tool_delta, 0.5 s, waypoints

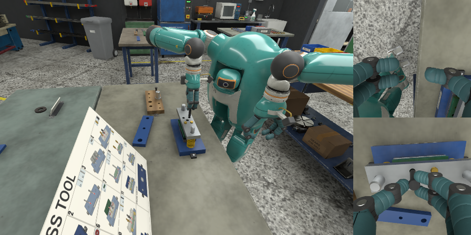R 72 398 665, 1 100 -3, 19 -4 -98, 5, tips 0 -12 145, 12 11 147, -12 10 146. L 277 377 441, 0 100 1, -98 0 -18, 30, tips 0 24 130, 12 -23 131, -12 -23 131. Base. Camera 553, 2 57 82, 100 -3 0

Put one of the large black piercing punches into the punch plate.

R500500504501501500495t500508497i500494497m500495498 Lt500500500i500500500m500499500 B500500500
